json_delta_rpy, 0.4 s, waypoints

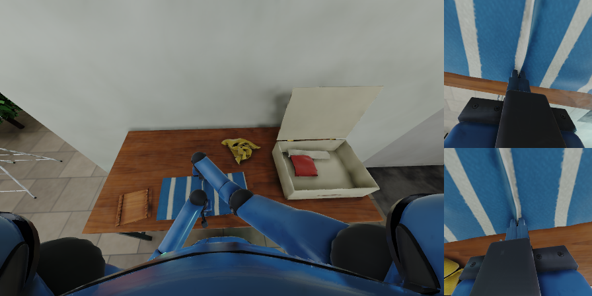R 510 97 19, 1 0 -100, -5 100 0, 4. L 312 87 21, 1 0 -100, 5 -100 0, 4. Base. Camera 104 -3 873, 60 -2 -80, -4 -100 0

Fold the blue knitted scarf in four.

{"right": {"position": {"x": 3.3, "y": 1.7, "z": 39.0}, "rotation": {"roll": 0.0, "pitch": -2.7, "yaw": -0.8}, "grip": 0.00}, "left": {"position": {"x": 3.0, "y": 5.7, "z": 44.6}, "rotation": {"roll": 0.3, "pitch": -3.7, "yaw": -0.8}, "grip": 0.00}, "base": {"forward": 0.1, "left": 0.0, "turn_left": 0.0}}
